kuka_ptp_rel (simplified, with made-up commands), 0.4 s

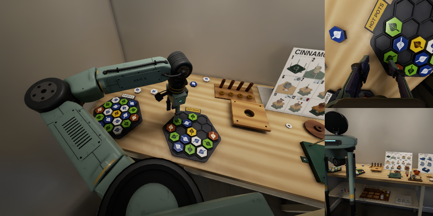R joints -45 97 81 129 -101 -93 -4, 571 -127 60, 0 0 -100, -99 -17 0, 50. Torso joints 618. Base. Head -10 52. Camera 230 -13 540, 61 -11 -79, -17 -98 0

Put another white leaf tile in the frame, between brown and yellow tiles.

PTP_REL {A1 0.21, A2 -0.44, A3 1.37, A4 -14.00, A5 2.20, A6 -1.45, A7 7.29}
